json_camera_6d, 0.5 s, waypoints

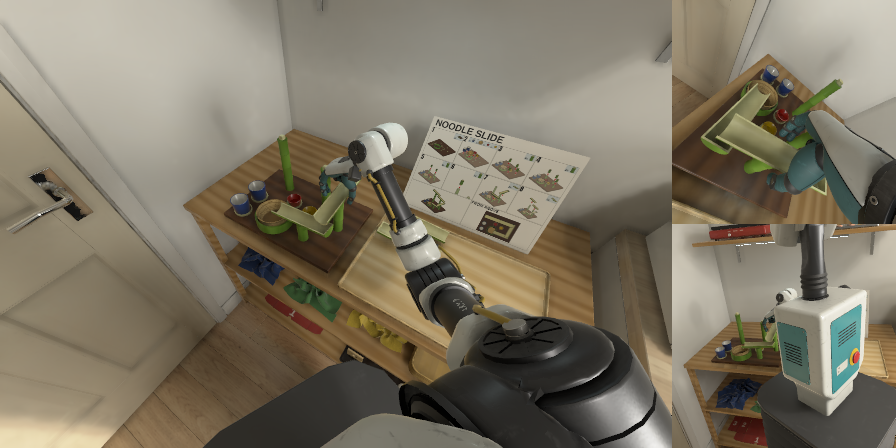R 5 -80 722, -3 65 76, -85 -41 32, 60, tips 15 9 124, 23 84 126, 6 85 125, -10 40 63, -21 39 59. Base. Head -29 47. Camera 1451, 1 -66 -75
{"arm": {"position": [0.005, -0.080, 0.722], "rotation": [-0.521, 0.639, -0.566, -0.853, -0.409, 0.323], "gripper": 0.060, "thumb": [0.015, 0.009, 0.124], "index": [0.023, 0.084, 0.126], "middle": [0.006, 0.085, 0.125], "ring": [-0.010, 0.040, 0.063], "little": [-0.021, 0.039, 0.059]}, "base": [0.000, 0.000, 0.000], "head": [-0.499, 0.819]}

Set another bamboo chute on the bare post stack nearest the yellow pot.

{"arm": {"position": [0.015, -0.103, 0.696], "rotation": [-0.570, 0.613, -0.547, -0.821, -0.445, 0.356], "gripper": 0.060, "thumb": [0.015, 0.009, 0.124], "index": [0.023, 0.084, 0.126], "middle": [0.006, 0.085, 0.125], "ring": [-0.010, 0.040, 0.066], "little": [-0.021, 0.039, 0.059]}, "base": [0.000, 0.000, 0.000], "head": [-0.499, 0.819]}
